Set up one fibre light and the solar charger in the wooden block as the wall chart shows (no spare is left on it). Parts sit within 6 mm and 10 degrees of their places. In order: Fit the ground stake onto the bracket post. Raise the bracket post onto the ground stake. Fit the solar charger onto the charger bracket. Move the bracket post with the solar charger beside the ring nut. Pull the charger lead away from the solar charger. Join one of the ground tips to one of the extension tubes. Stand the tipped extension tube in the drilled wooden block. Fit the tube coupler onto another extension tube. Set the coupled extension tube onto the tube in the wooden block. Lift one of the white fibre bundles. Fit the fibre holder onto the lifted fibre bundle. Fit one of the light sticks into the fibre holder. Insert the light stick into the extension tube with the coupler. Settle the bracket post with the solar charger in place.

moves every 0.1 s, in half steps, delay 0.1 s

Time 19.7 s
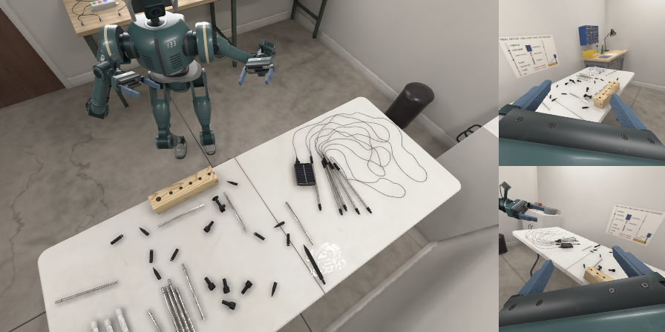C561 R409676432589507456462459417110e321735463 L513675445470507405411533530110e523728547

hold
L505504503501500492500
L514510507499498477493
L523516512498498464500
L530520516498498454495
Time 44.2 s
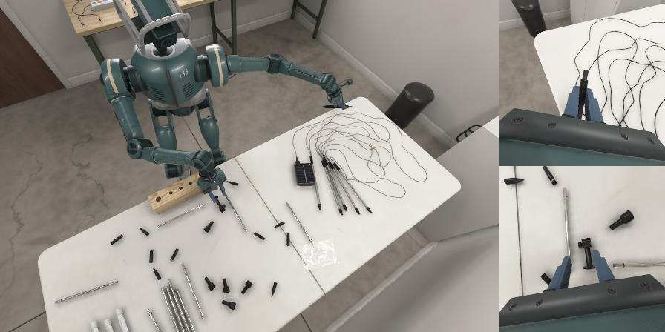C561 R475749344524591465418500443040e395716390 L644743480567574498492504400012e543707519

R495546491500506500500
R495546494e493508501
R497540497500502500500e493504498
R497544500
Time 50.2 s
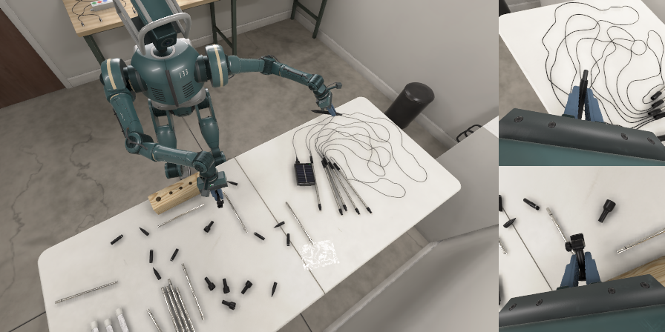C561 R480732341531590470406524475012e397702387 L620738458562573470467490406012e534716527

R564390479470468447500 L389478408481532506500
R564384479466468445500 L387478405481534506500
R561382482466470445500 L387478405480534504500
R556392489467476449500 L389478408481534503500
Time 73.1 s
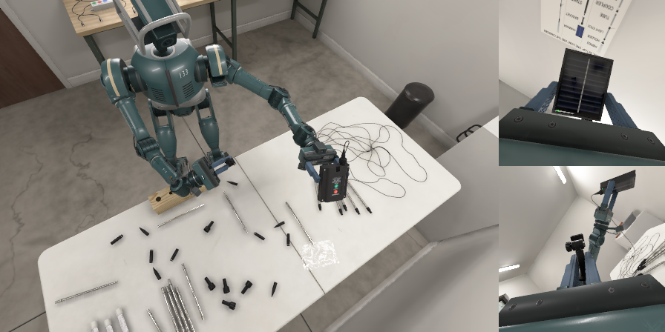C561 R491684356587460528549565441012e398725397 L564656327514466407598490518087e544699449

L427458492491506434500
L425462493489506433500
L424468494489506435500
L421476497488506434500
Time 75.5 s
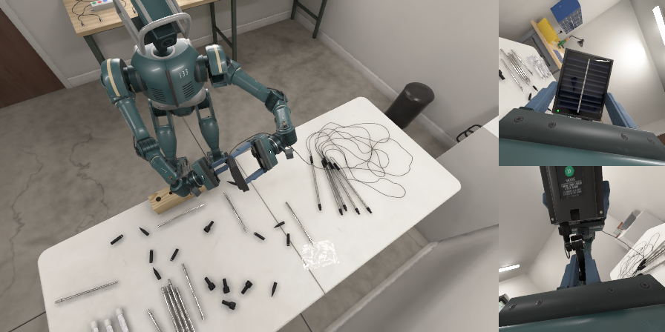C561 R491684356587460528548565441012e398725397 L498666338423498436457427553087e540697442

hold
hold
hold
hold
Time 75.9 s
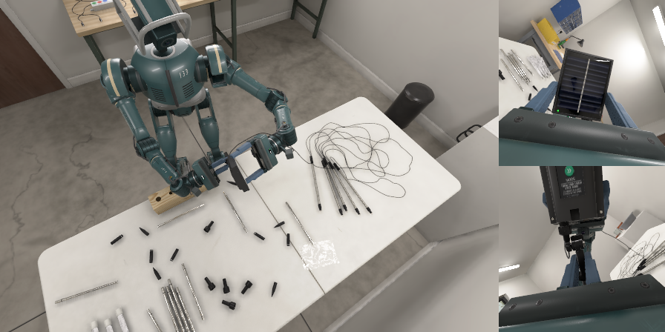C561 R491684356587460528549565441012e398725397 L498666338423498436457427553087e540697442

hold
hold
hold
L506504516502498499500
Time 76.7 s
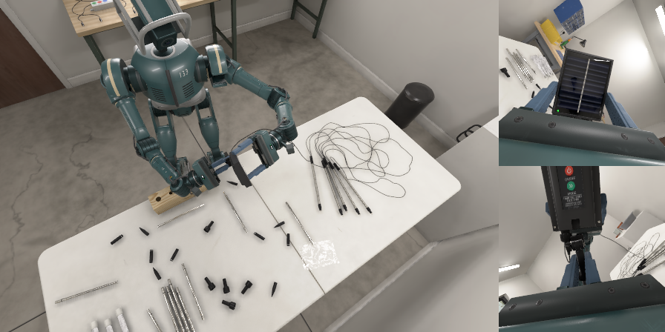C561 R491684356587460528548565441012e398725397 L500667342425500434455427552087e543698446

hold
L500498500
hold
hold
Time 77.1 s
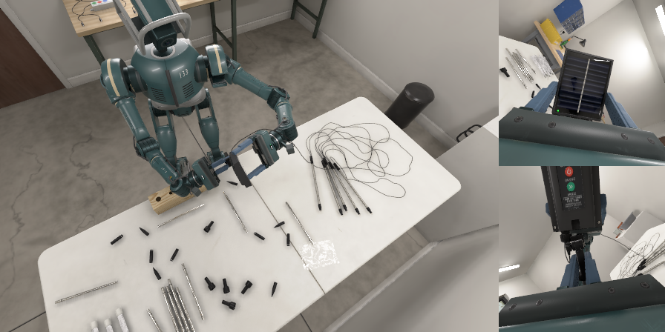C561 R491684356587460528549565441012e398725397 L500667342424500434455427552087e542698446

hold
hold
hold
hold
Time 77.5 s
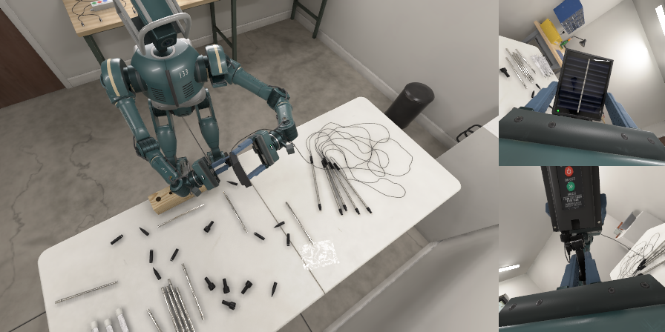C561 R491684356587460528549565441012e398725397 L500667342425500434455427552087e542698446

hold
hold
L500504506499500498500
L499508511499502498500
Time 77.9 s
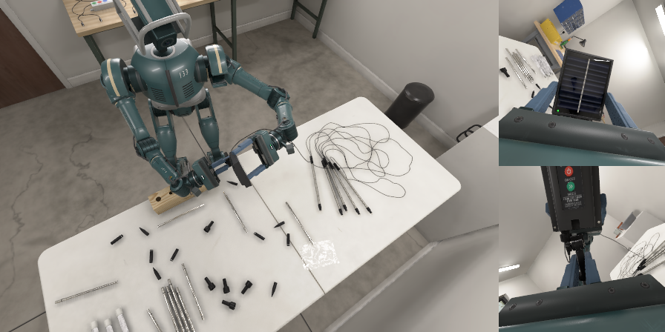C561 R491684356587460528549565441012e398725397 L500667342424500434455427552087e543698447

R500498500 L501506510499502498500
L501504507
R500498497 L501502504
R500498497 L503502503
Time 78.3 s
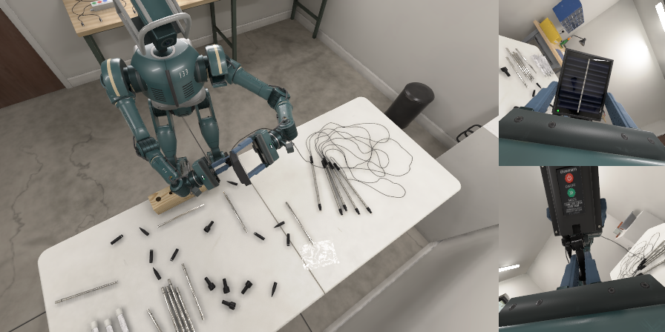C561 R491684356587461529549565441012e398724397 L500668344424500435455428553087e543699448

L504500505
L505500506
L504500505
L504500505
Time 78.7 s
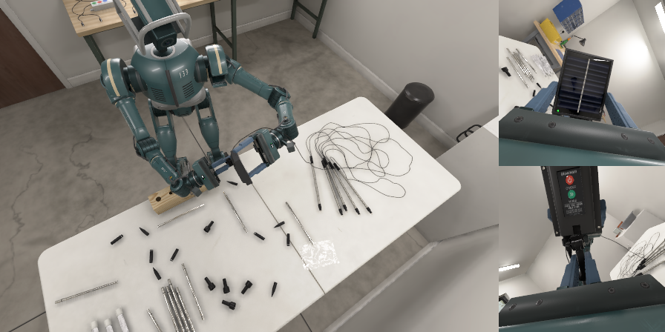C561 R491684356587461529549565441012e398724397 L501668344424500435455428553087e544699448

L505498503
hold
hold
hold
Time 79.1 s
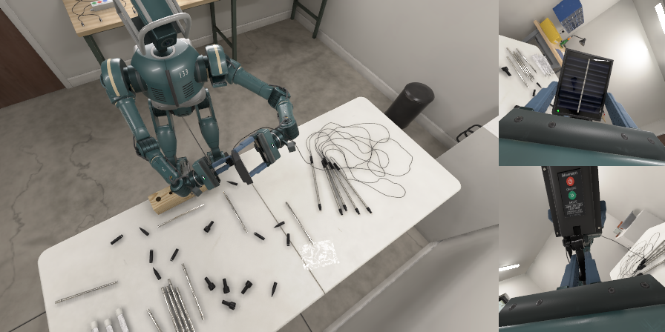C561 R492683356587461529549565441012e399724397 L501668344424500435455428553087e544699449

L500498503
L497498503
L495496504
R499500496502502499500 L494496505
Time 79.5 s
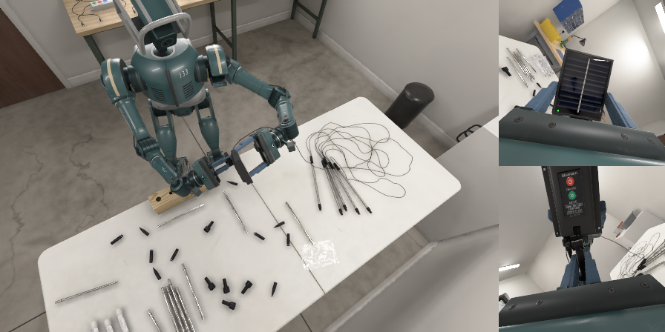C561 R491683356587460529549564441012e398724397 L500667345424500435455428553087e544698449

L495498507498500494500
L495500507495500491500
R499498496 L497502505492506497500
L497504505490512503500
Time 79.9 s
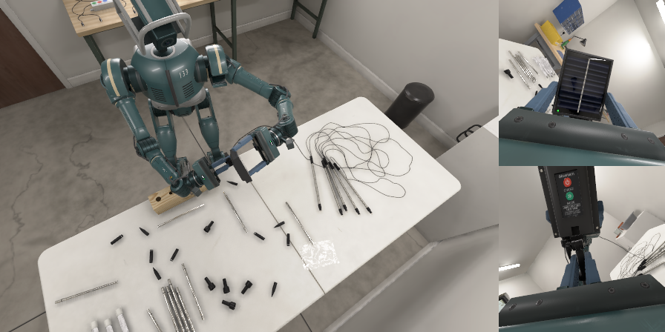C561 R491684356587460529549564441012e399724397 L500667345424500435452432556087e544699449

L498506507492506499500
R500496494 L497506508493500492500
L497506508496504493500
R499492493 L495510504500512497500
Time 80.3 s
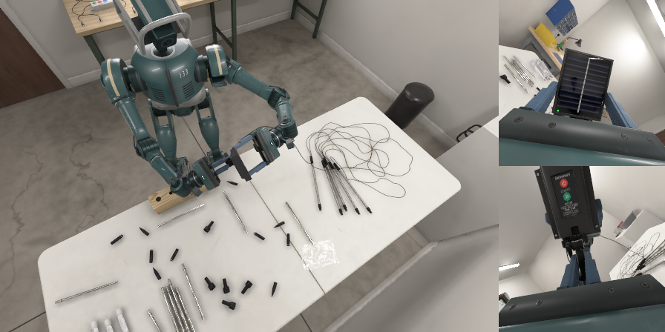C561 R492684356587461529549564441012e399724397 L500667346423497436453436560087e543700449

R498492491503504497500 L495512504
L497510508503502497500
hold
R499492493
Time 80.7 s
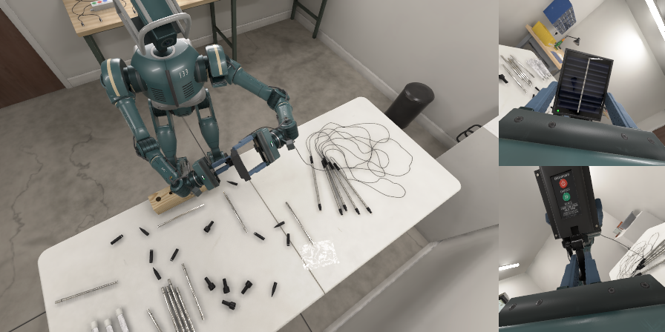C561 R491684356587461529549564441012e398724397 L500667346423496437454435561087e543701449

hold
hold
hold
hold
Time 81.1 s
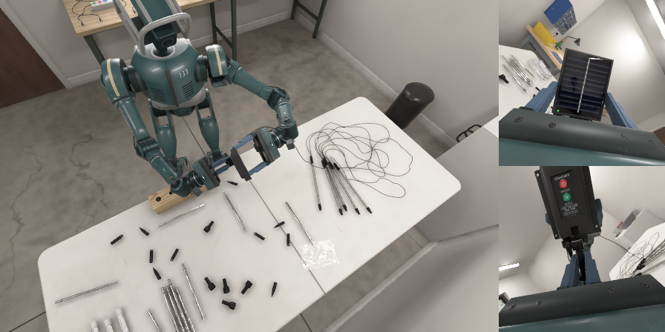C561 R491684356587461529549564441012e398725397 L500667346423496437454435561087e543701449

hold
hold
hold
hold
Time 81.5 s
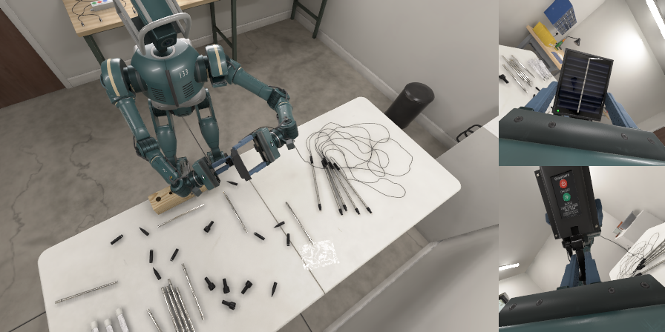C561 R491684356587461529549564441012e398725397 L500667346423496437454435561087e543701449

hold
R498492494503502500500 L497500497503502497500
R497494497 L498494489504500499500
R499498498502500499500 L503494485510498502500
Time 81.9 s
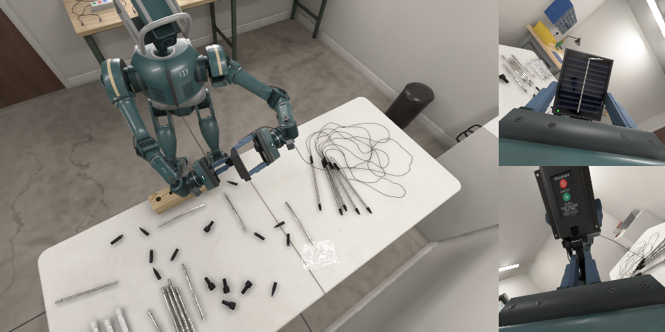C561 R491683356588461528548565441012e398725397 L500667345422498437454434560087e543700447

R501502502 L505496485514496507500
L502498487512496505500
L498502491507498505500
L496500495503498503500
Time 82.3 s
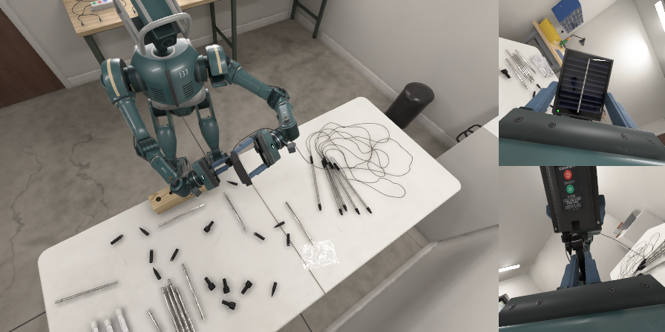C561 R491684356587460528549565441012e398725397 L500667342424500435455428553087e542698446

hold
hold
hold
hold
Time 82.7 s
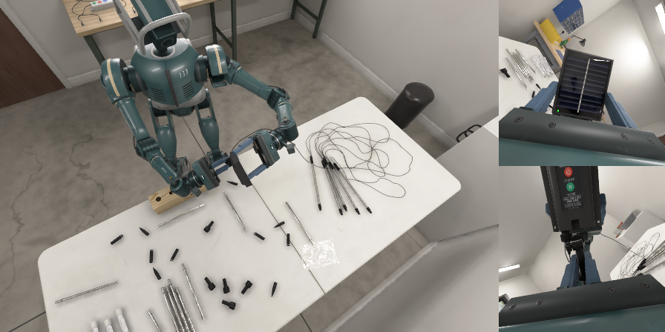C561 R491684356587460528549565441012e398725397 L500667342424500435455428552087e542698446

hold
hold
hold
hold
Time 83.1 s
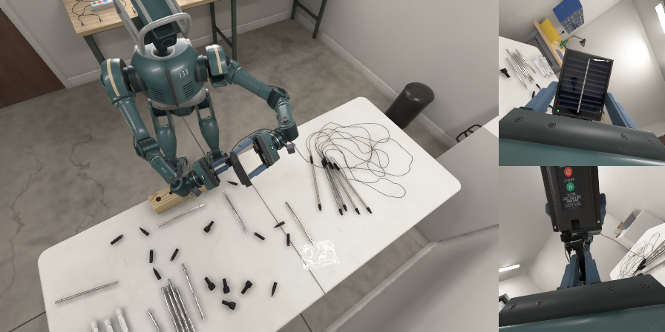C561 R491684356587460528549565441012e398725397 L500666342424500435455428552087e542698446

hold
hold
L498504507
L498510513498500501500
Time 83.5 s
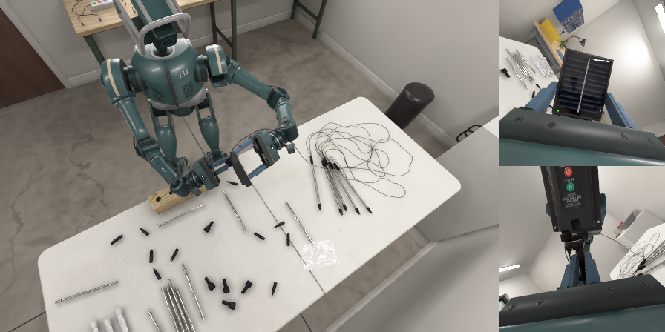C561 R491684356587460528549565441012e398725397 L500667343424500435455428552087e543698447

R500498500 L498508513
L500506506
L501502504
L501502504
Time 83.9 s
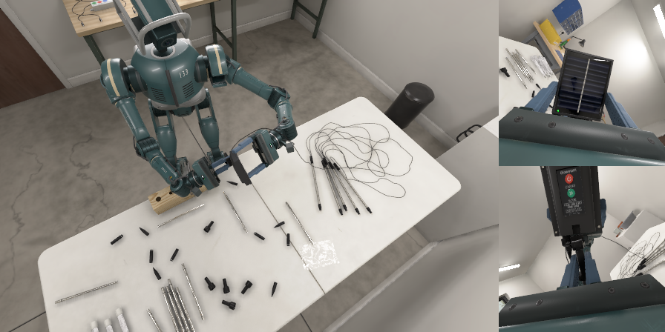C561 R491684356587461529549565441012e398724397 L500668344425499434455428553087e543699448

L504500505
R499496496 L504500505
L505500506
L504500505
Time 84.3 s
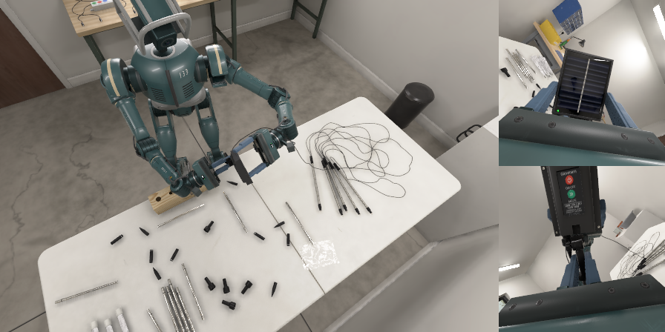C561 R491684356587461529549565441012e398724397 L501668345425499434455428553087e544699449

L504500505
L504500502
hold
hold
L503500503
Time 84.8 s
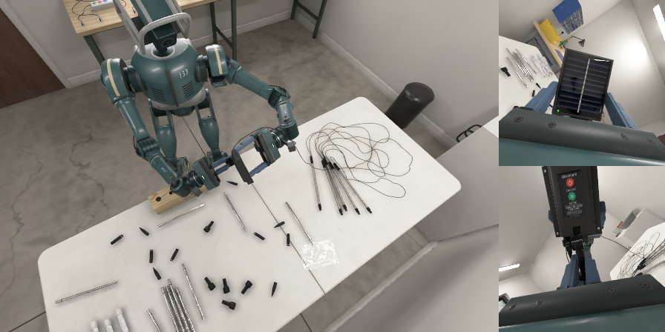C561 R492684356587461529549565441012e398724397 L501668345424499435455428553087e544699449

hold
L500498503
L498498504
R497498497502502499500 L497496505
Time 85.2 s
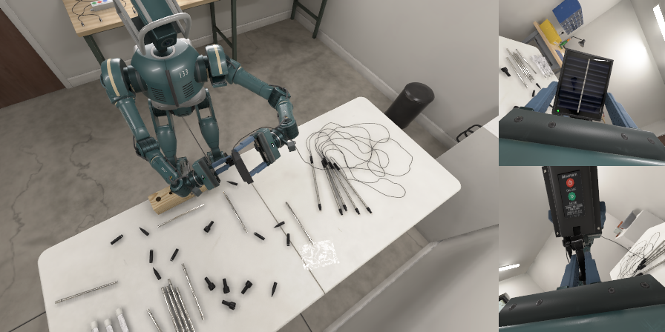C561 R491683356587461529549565441012e398724397 L501667345425499434455428553087e544699449

R499500496 L497496505500502497500
R499500496 L495498507498500494500
L497500505493500492500
R499498496 L498502507492506497500
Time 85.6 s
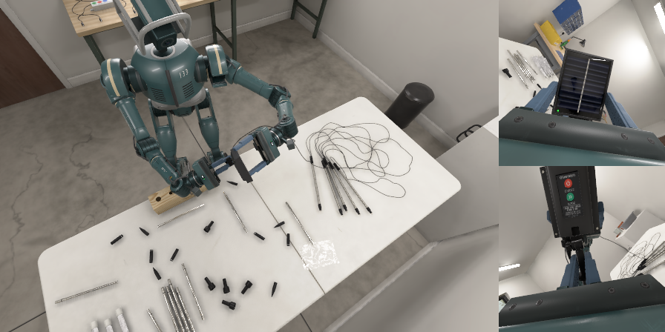C561 R491684356587461529549564441012e398724397 L501667346425499434452431555087e544699450

L498504504491512502500
R499496493503504497500 L498506507492506499500
L497506508493498492500
L497508508498504491500
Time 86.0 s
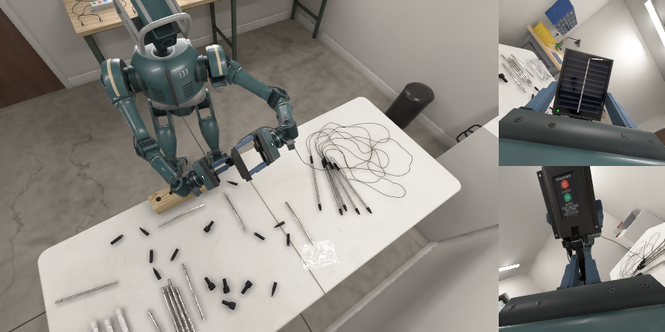C561 R491684356587460529549564441012e398725397 L501667346424495435453435559087e544701450

L497510505500512494500
L497512505
L497510508503502497500
L497510508503500497500
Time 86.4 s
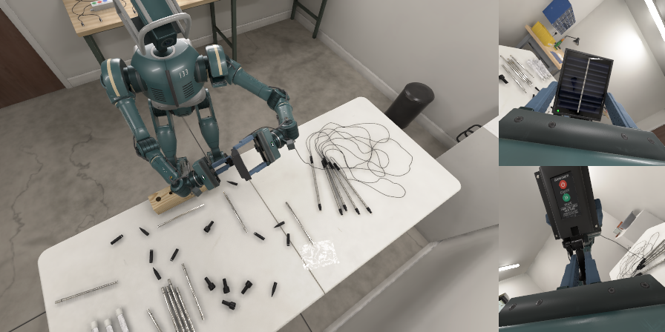C561 R491684356587461529549564441012e398725397 L500667346423496437454435561087e543701449

hold
hold
hold
hold
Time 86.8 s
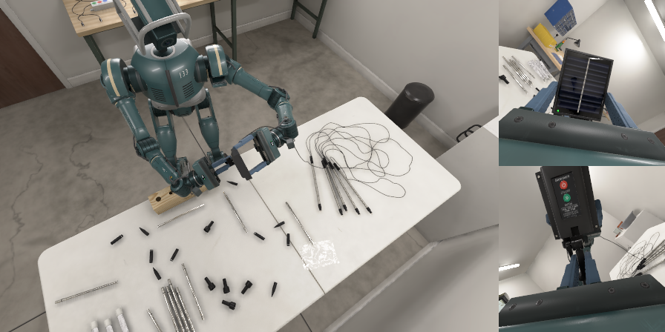C561 R491684356587461529549564441012e398725397 L501667346423495436454435561087e544701449

hold
hold
hold
hold
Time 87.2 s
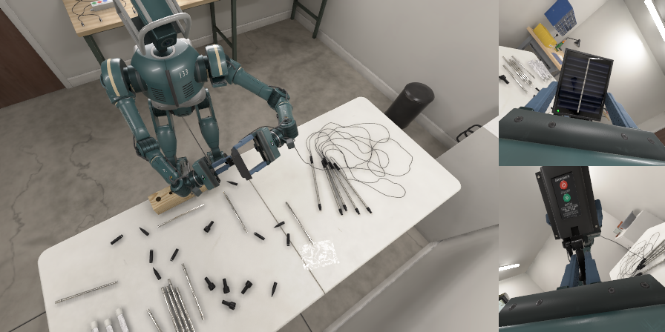C561 R491684356587461529549564441012e398725397 L501667346423495436454435561087e544701449

hold
hold
R499492493502502499500 L497500497503502497500
R499494496 L499494490
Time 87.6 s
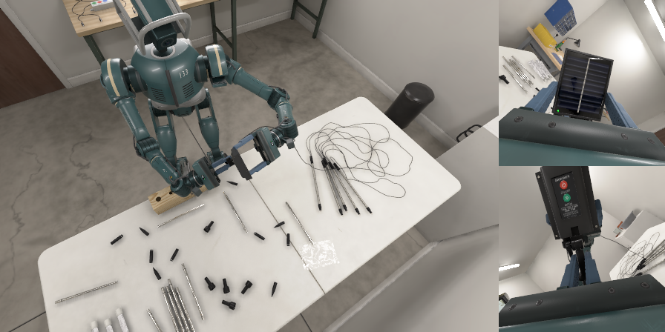C561 R491684356587461529548564441012e398724397 L500667346423496436453435560087e543701449

L503494485508500503500
R500502503500500500500 L505496485514496507500
L502498487514494507500
R500500500 L498500491
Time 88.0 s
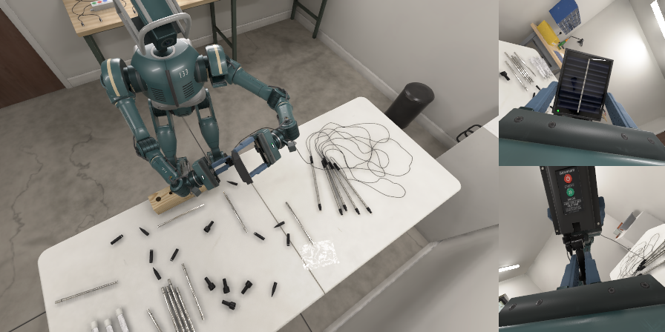C561 R491684356587460528548565441012e398725397 L501666343424499435455429554087e543698447

L496502495
L499500498501500502500
hold
hold
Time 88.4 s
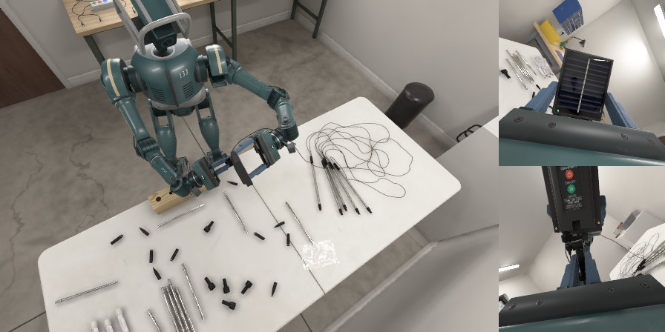C561 R491684356587460528548565441012e398725397 L501666342425499434455428553087e543698447

hold
hold
hold
hold
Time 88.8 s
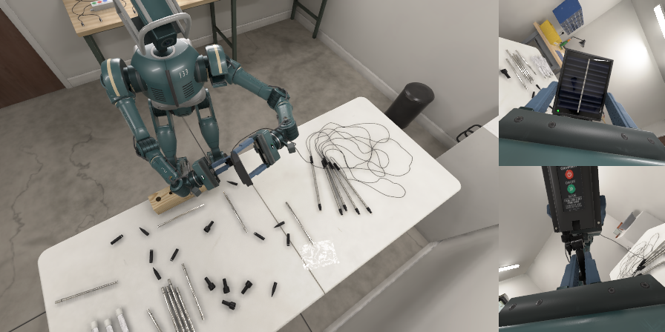C561 R491684356587460528548565441012e398724397 L501666342425499434455428553087e543698447

hold
hold
hold
hold
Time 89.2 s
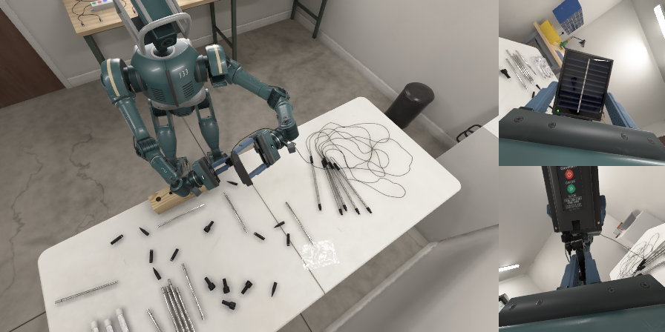C561 R491684356587460528548565441012e398724397 L501666342425499434455428553087e543698447

hold
L504502507497494505500
L505504515495488510500
L505506515497490508500
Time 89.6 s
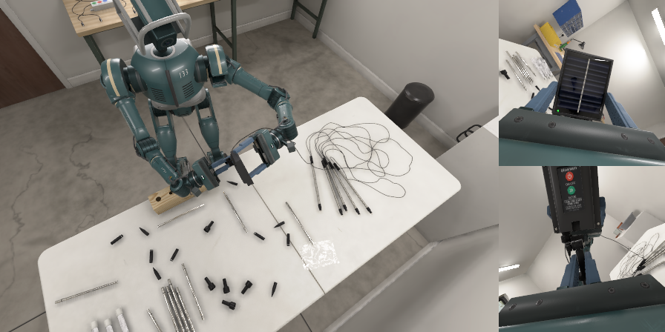C561 R491684356587460528548565441012e398725397 L501667344428495431455427552087e544700450

L501504507
L500504503
L498502504
R500498500
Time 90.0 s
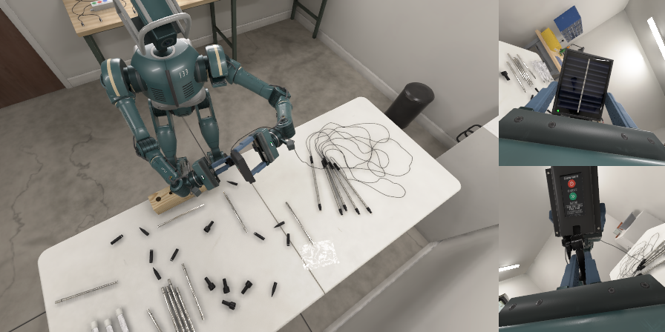C561 R491684356587461529548565441012e398725397 L502668345429494430455427552087e545702452

L501500504502502499500
hold
L504500505
R499496496502502499500
